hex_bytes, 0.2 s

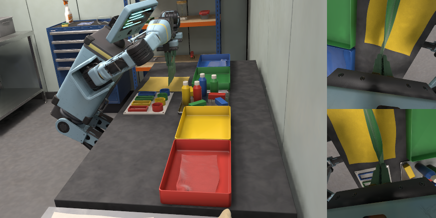R -10 470 1707, 1 100 0, 99 -1 -16, 3. L 23 470 1902, 0 100 1, -99 0 17, 3. Base. Camera 618, -3 39 92, 100 8 0

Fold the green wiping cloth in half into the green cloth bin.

7EA8BC817800800800F3581374681A800800800F4B800800800
